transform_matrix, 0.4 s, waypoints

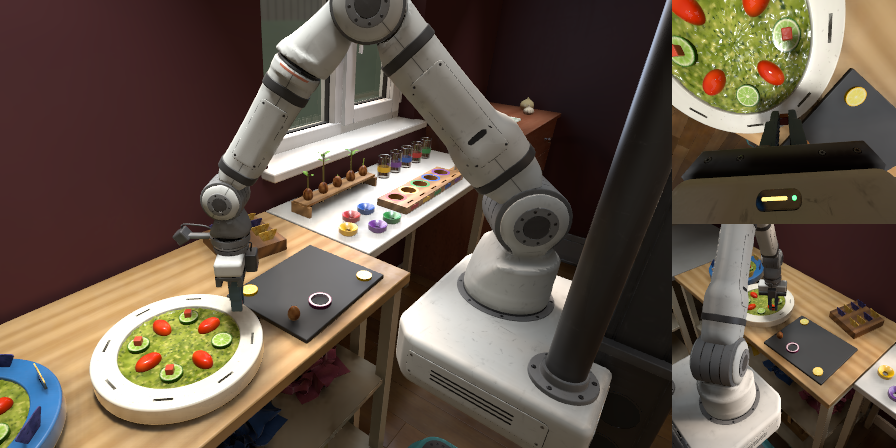R 465 284 888, -1 -1 -100, 69 -73 0, 12. Base. Camera -101 689 1406, 56 -69 -45, -77 -64 3
matrix: 0.727 0.687 -0.006 0.465 0.687 -0.727 -0.009 0.284 -0.011 0.003 -1.000 0.888; gripper: 0.012
base: 0.000 0.000 0.000

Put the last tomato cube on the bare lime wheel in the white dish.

matrix: 0.699 0.715 -0.005 0.446 0.715 -0.699 -0.007 0.340 -0.009 0.001 -1.000 0.881; gripper: 0.011
